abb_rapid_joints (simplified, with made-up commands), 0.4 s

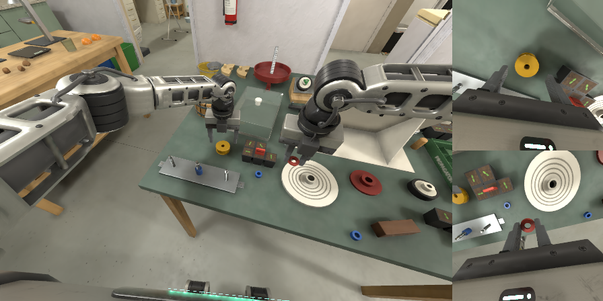R joints 95 45 -99 120 -95 83 -90, 387 -150 172, 8 -2 -100, -25 -97 0, 28. L joints 81 8 -101 56 -91 75 -131, 542 50 63, 0 0 -100, 0 -100 0, 78. Torso joints 466. Base. Camera 116 6 514, 64 5 -77, 8 -100 0
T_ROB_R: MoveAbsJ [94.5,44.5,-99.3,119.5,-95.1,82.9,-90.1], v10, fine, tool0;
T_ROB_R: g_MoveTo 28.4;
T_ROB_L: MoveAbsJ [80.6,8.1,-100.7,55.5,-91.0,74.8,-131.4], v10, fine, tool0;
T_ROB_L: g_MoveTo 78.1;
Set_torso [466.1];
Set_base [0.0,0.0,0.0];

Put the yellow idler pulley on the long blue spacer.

T_ROB_R: g_MoveTo 0.0;
T_ROB_L: MoveAbsJ [76.1,5.4,-101.7,48.8,-92.1,71.2,-134.8], v150, fine, tool0;
